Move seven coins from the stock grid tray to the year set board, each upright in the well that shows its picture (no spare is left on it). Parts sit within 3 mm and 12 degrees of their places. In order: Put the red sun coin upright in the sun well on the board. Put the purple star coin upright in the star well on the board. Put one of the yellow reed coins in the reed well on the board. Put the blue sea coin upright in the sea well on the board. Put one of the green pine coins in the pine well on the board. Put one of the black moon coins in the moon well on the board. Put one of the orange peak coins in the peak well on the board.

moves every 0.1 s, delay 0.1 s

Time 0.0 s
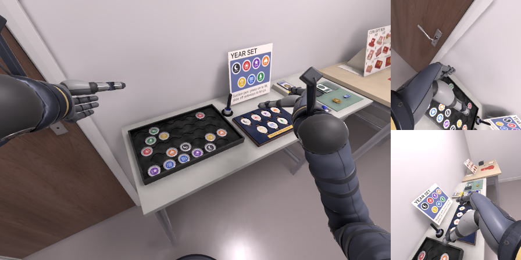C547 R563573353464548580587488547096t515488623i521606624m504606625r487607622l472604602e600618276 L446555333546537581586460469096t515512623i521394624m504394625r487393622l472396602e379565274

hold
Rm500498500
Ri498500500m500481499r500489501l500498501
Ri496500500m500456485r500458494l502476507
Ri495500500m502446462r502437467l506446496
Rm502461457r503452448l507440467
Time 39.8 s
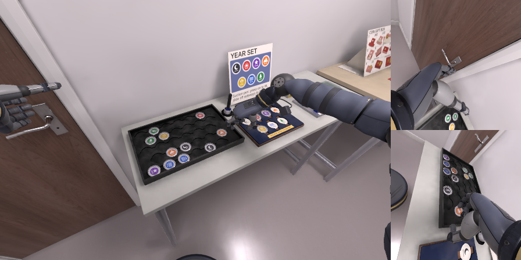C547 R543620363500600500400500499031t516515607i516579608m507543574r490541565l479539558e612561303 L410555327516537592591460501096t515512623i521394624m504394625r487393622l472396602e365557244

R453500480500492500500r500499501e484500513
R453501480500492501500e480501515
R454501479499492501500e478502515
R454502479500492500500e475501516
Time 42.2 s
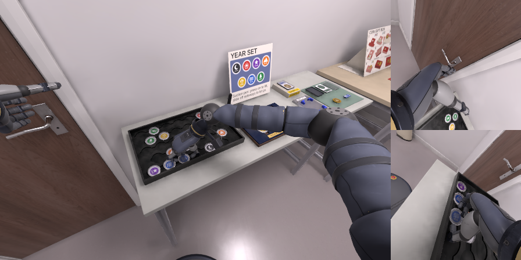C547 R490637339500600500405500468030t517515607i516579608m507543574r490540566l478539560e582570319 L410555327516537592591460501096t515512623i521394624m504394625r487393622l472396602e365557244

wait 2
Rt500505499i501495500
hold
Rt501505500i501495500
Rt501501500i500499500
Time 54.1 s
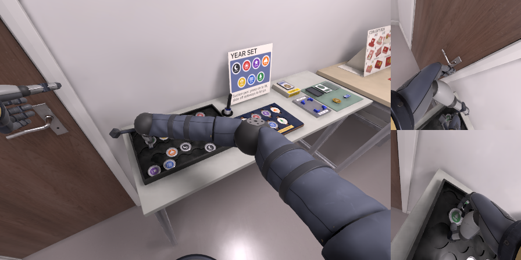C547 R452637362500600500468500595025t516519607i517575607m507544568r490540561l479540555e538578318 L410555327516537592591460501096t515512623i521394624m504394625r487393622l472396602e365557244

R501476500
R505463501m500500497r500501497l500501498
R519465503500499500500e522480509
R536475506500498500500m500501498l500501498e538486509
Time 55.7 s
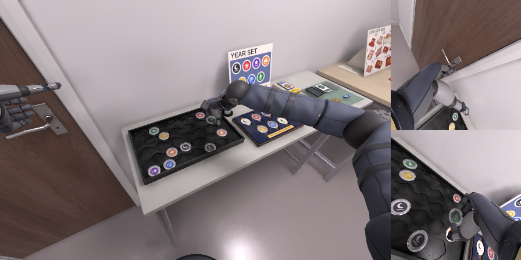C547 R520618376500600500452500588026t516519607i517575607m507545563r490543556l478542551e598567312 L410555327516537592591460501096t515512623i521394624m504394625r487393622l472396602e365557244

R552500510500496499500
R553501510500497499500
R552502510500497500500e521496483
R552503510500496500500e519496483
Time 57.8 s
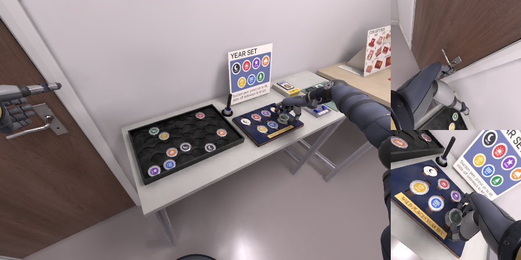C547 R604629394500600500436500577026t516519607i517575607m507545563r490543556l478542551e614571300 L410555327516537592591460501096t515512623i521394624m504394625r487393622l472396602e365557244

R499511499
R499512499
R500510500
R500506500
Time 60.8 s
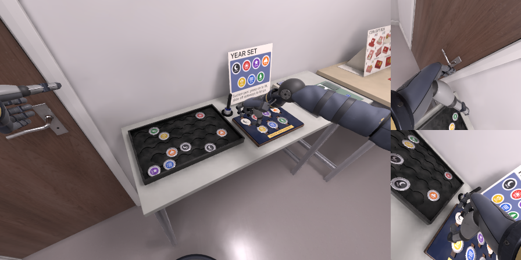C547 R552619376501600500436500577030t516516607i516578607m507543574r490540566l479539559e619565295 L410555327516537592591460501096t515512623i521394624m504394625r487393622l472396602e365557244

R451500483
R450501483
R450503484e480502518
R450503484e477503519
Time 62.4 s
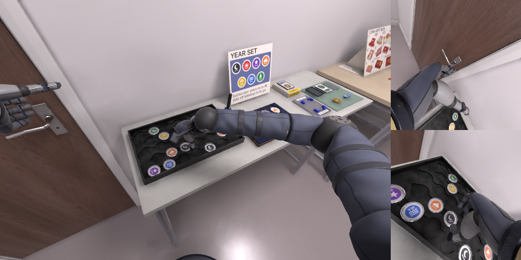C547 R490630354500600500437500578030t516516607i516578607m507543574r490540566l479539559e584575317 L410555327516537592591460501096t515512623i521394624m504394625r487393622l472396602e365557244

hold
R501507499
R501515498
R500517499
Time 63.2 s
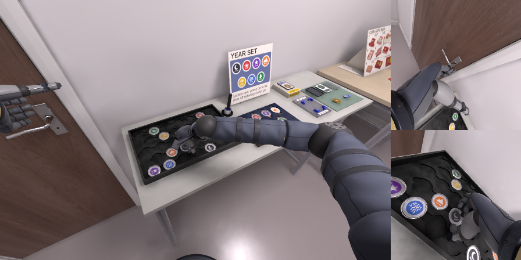C547 R490637353500600500437500578030t516516607i516578607m507543574r490540566l479539559e584579316 L410555327516537592591460501096t515512623i521394624m504394625r487393622l472396602e365557244

Rt500499500
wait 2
Rt501505499i500495500
hold
Ri500495500
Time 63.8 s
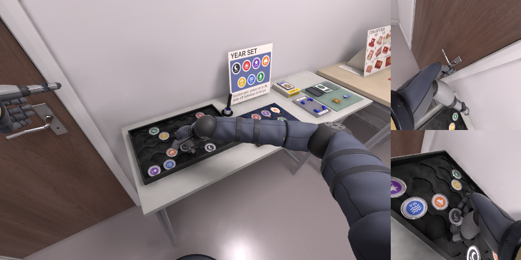C547 R490637354500600500437500578028t515517607i516577607m507543574r490540566l479539559e584579316 L410555327516537592591460501096t515512623i521394624m504394625r487393622l472396602e365557244

Rt500499500i500499500
Rt500502500i500497500m500500499r500500499
Rt501505499i501495499m500500497r500500497l500500497
Rt501506499i501494499
Rt500506499m500500497r500500497
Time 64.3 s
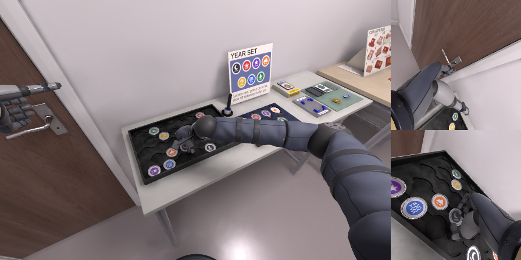C547 R490637354499600500437500578025t516519607i516575607m507543572r490540564l479539558e584579316 L410555327516537592591460501096t515512623i521394624m504394625r487393622l472396602e365557244

Rt500507498i501493498m500500497r500500497l501501498
Rm500500497l501501498
R500499499m500500497r500500497l500501498
R500496499
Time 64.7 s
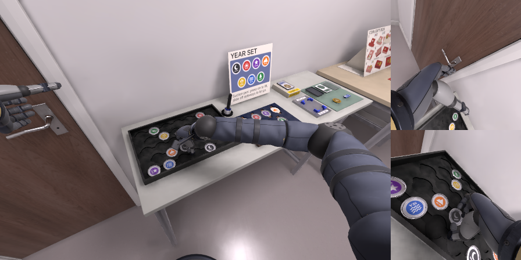C547 R490637354500600500437500578025t517519607i517575607m507543569r490540561l479540555e584579316 L410555327516537592591460501096t515512623i521394624m504394625r487393622l472396602e365557244

R501484500m500500497r500501497l500500498
R501469501
R509464505500502500500m500500497l500501498
R522470511500506500500
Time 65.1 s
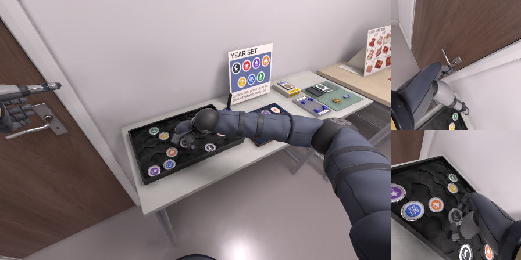C547 R490628354500600500437500578025t517519607i517575608m507544565r490541558l479541553e585576316 L410555327516537592591460501096t515512623i521394624m504394625r487393622l472396602e365557244

R534480518500509499500m500501498r500501499e522486494
R541490522500510500500e525488491
R544496524500510500500
R545498524499511500500r499501499l500500499
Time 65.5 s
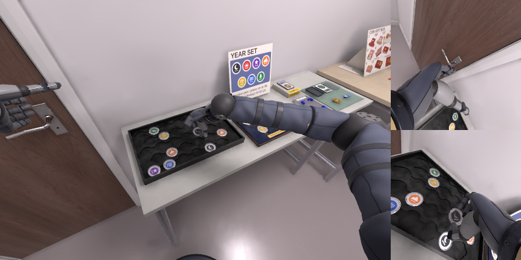C547 R506621362500600500448500586025t517519607i517575608m507544563r490542557l478542552e593570314 L410555327516537591591460501096t515512623i521394624m504394625r487393622l472396602e365557244

R545498524500511500500
R545499524500511499500
R545500524500511499500
R545500524500510500500e515495490
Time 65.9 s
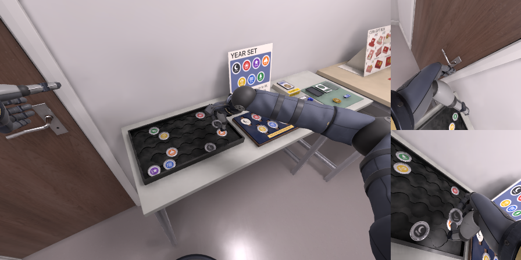C547 R525620373500600500463500593025t517519607i517575608m507545563r490542556l478542551e603569309 L410555327516537592591460501096t515512623i521394624m504394625r487393622l472396602e365557244

R545501524500510500500e513495491
R545502524501511500500e511497492
R544503523501512500500
R544503523500512500500
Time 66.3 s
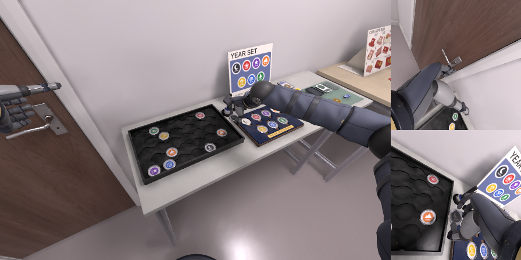C547 R545621384500600500479500598025t517519607i517575608m507545563r490542556l478542551e609567305 L410555327516537591591460501096t515512623i521394624m504394625r487393622l472396602e365557244

R536509520500509500500
R526520514500506499500
R515521507
R505512503
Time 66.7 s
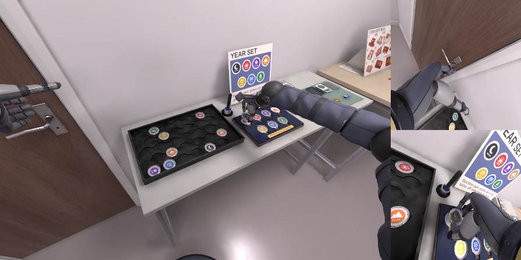C547 R559627392500600499491501600025t517519607i517575608m507545563r490542556l478542551e610569304 L410555327516537592591460501096t515512623i521394624m504394625r487393622l472396602e365557244

R501504501501500500500
hold
hold
hold
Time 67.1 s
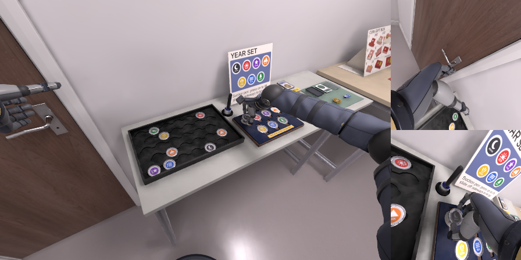C547 R560629392500600500491500600025t517519607i517575608m507545563r490542556l478542551e610571303 L410555327516537592591460501096t515512623i521394624m504394625r487393622l472396602e365557244

R499506499
R499511498
R500512498t499506499r500501500
R500509499
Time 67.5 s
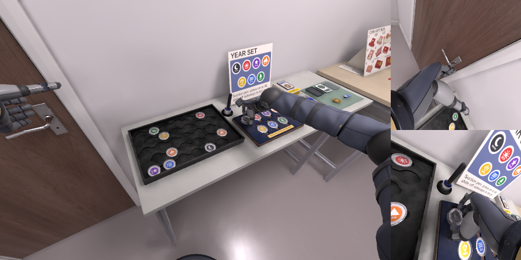C547 R559632392500600500491500600025t517519607i517575608m507545563r490542556l478542551e610572303 L410555327516537591591460501096t515512623i521394624m504394625r487393622l472396602e365557244

R500506500
hold
hold
hold
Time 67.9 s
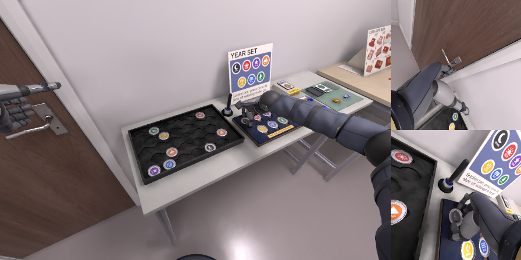C547 R559634392500600500491500600026t515519607i517574608m507545563r490543556l478542551e609573303 L410555327516537592591460501096t515512623i521394624m504394625r487393622l472396602e365557244

Rt500503499i500496499
Rt501500500i500499500
Rt499498500i500502500
Rt498497501i500503500
Rt500498501i500504500m500500501r500500501l500500501
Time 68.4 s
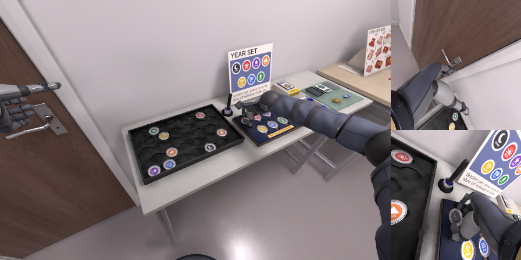C547 R559634392500600500491500600026t516518607i516575608m507545563r490543556l478542551e609573303 L410555327516537592591460501096t515512623i521394624m504394625r487393622l472396602e365557244

Rt500499500m500499504r500498502l501498502
Rt500499500r500498502
R500501500r500500502l500500502
R500499500t500499500r500500501l500500501
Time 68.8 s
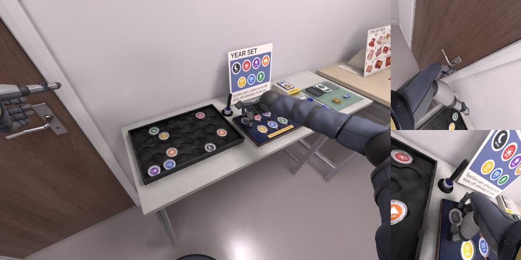C547 R559634392500600500491500600030t515516607i516578608m507544566r490541558l478540552e609573303 L410555327516537592591460501096t515512623i521394624m504394625r487393622l472396602e365557244

R500495499
R499485499t501499500m500500501r500500501l500500501e502490501
R496472498t501500500m500500504r500500502l500500502
R487469493500502500500m500500505
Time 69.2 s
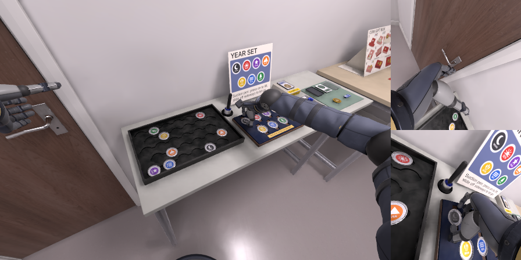C547 R559631391500600500491500600031t515515607i516578608m507543567r490541559l478540554e610571303 L410555327516537591591460501096t515512623i521394624m504394625r487393622l472396602e365557244

R473477486500505500500m500500505r500500502
R463488481500507500500r500500502l501500502
R460495479500508500500m500500502r500500502
R459500479499509500500r500500502e482503513
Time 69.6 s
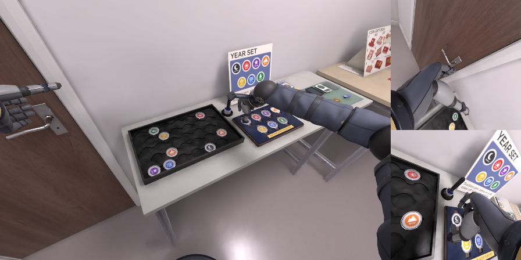C547 R549622386500600500497500600030t516516607i516579608m507543573r490541562l478540556e608568305 L410555327516537592591460501096t515512623i521394624m504394625r487393622l472396602e365557244

R459504479499509500500i499500500r500500502l500500502e478503515
R466511482500507500500r500500502e480506512
R478521488
R489522494500501500500r500499501l500499501
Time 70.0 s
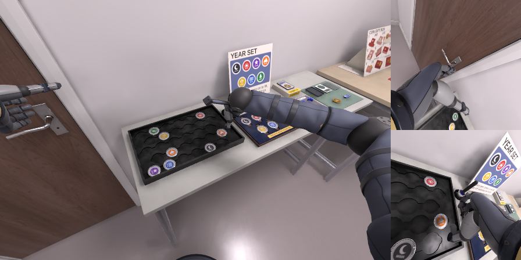C547 R533624377500600500510500599030t516516607i516579608m507543574r490541564l478540558e600570310 L410555327516537592591460501096t515512623i521394624m504394625r487393622l472396602e365557244

R496513498
R499504499r500499501l501499501
hold
hold
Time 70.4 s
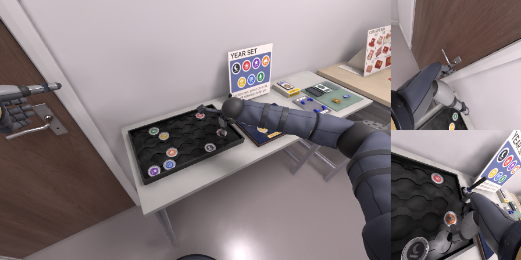C547 R529630375500600500511500599030t516516607i516579608m507543574r490540566l478539559e598574311 L410555327516537591591460501096t515512623i521394624m504394625r487393622l472396602e365557244

hold
hold
R501508500
R501516500
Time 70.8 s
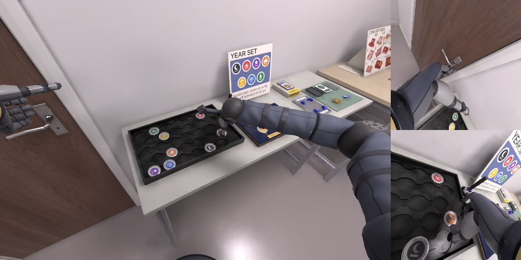C547 R529630375500600500511500599030t516516607i516579608m507543574r490540566l479539560e598574311 L410555327516537592591460501096t515512623i521394624m504394625r487393622l472396602e365557244

R500517499
R500513499
R500509500
R500506500
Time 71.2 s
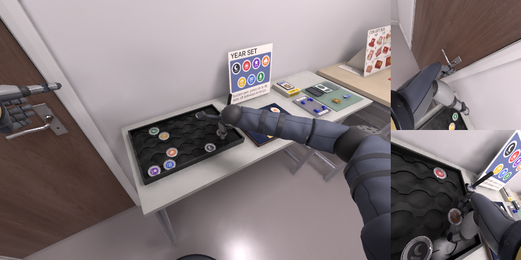C547 R530637375500600500511500599030t516516607i516579608m507543574r490540566l479539560e597577310 L410555327516537591591460501096t515512623i521394624m504394625r487393622l472396602e365557244

hold
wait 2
Rt501504499i501495500
hold
Rt501506500i501495500
